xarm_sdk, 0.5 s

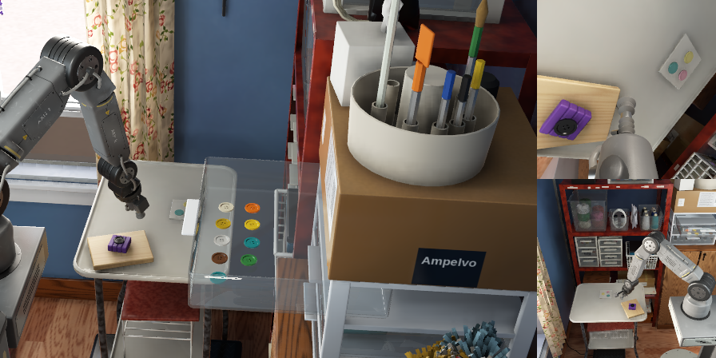R 466 -273 815, 32 -22 -92, 70 -60 39, 40. Base. Camera -1229 -509 2063, 83 -4 -55, -1 -100 6
arm.set_servo_cartesian([466.2, -273.0, 815.4, 157.2, -2.3, 50.6])
arm.set_gripper_position(850)
base.move(0.0, 0.0, 0.0)

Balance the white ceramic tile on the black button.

arm.set_servo_cartesian([559.7, -332.5, 808.2, 158.3, -2.4, 49.5])
